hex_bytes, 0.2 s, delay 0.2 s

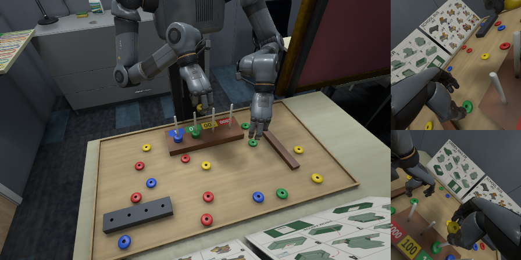R 3 437 531, -1 100 -1, 41 -1 -91, 28, tips 17 24 124, 25 69 125, 6 69 124, -13 42 57. L 186 541 513, 0 100 1, 15 -1 99, 47, tips 17 -15 124, 26 -78 124, 6 -79 125, -13 -40 66. Base. Camera 631, -3 72 69, 100 4 0

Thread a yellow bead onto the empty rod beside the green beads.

86F8027FF8017F77C5DBB8008008008008008008008008008008008007F480087C800800800845800800800800800800800800800800800800800800800
